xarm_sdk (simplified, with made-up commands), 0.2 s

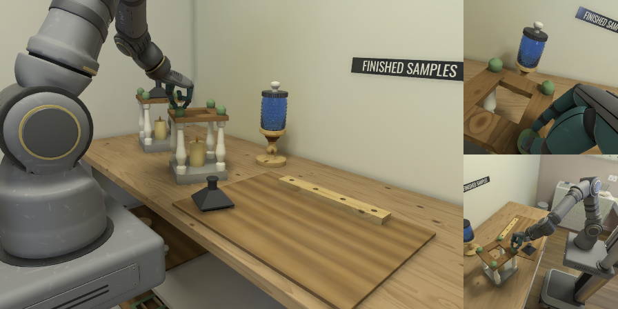R 460 304 1045, 21 36 -91, 87 -50 0, 4, tips 14 27 104, 13 51 105, 5 37 55. Base. Camera -38 -480 1199, 63 72 -30, 76 -65 2
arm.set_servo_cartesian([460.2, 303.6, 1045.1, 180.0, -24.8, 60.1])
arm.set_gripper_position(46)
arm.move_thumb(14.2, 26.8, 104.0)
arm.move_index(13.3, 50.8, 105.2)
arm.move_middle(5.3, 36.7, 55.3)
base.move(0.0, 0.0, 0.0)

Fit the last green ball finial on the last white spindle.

arm.set_servo_cartesian([459.6, 303.5, 1046.4, 180.1, -24.8, 60.1])
arm.set_gripper_position(0)
arm.move_thumb(13.5, 32.7, 102.4)
arm.move_index(14.3, 44.1, 103.3)
arm.move_middle(5.4, 37.7, 54.3)
base.move(-0.1, 0.1, 0.0)
